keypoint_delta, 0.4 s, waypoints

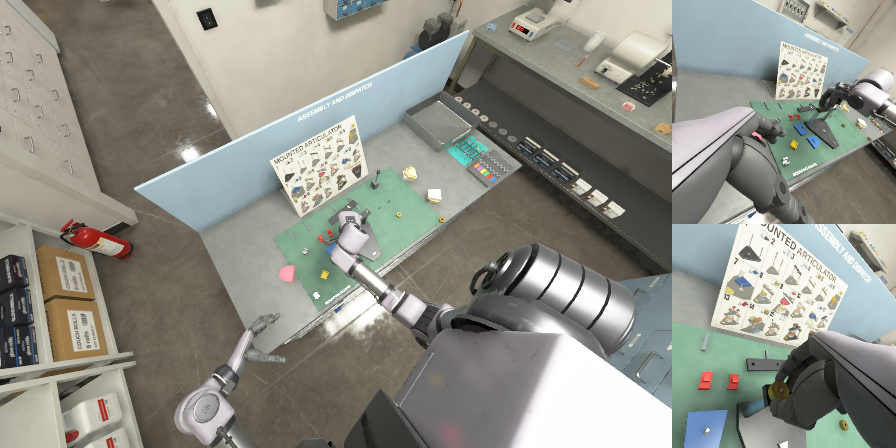R 30 819 343, -1 100 4, -7 -4 100, 18, tips 14 30 124, 22 64 125, 5 62 124, -12 43 56, -28 40 51. L -165 718 -37, 82 55 16, 32 -21 -92, 96, tips 15 12 123, 26 -105 124, 5 -106 125, -16 -106 122, -40 -102 103. Base. Head -48 66. Camera 962, 0 91 41, 100 0 0

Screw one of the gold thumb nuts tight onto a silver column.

R500501500500500496501500505t500497500i500502500m500503500r500500500l500500500 L500500500i500500500m500500500 B500500500
